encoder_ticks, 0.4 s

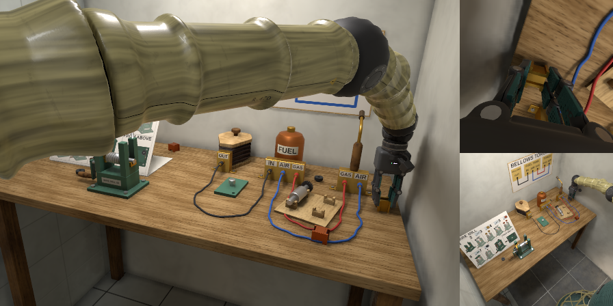R joints 99 40 23 36 147 65 155, 887 -732 39, 0 -1 -100, -5 100 -1, 31. Torso joints 670. Base. Camera -70 -508 474, 91 23 -34, 26 -97 3
3170,2504,2315,2461,3726,2787,3816,31,670,0,0,2048

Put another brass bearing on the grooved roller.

3172,2504,2314,2466,3725,2785,3818,21,670,0,0,2048
